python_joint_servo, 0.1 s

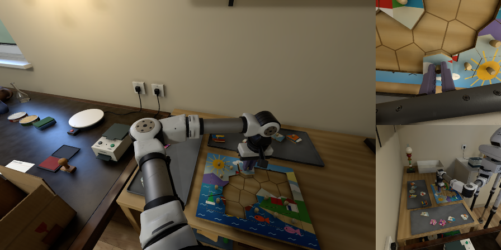R joints -37 94 87 114 86 91 88, 661 -158 48, 0 0 -100, -26 97 0, 11. Torso joints 557. Base. Camera 255 15 560, 77 14 -62, 18 -98 0
arm.servo_j([-0.639, 1.633, 1.521, 1.992, 1.498, 1.591, 1.527])
arm.gripper.move(0.011)
torso.move(0.557)
base.move(0.000, 0.000, 0.000)

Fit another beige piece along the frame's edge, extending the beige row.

arm.servo_j([-0.642, 1.619, 1.538, 1.994, 1.509, 1.581, 1.539])
arm.gripper.move(0.000)
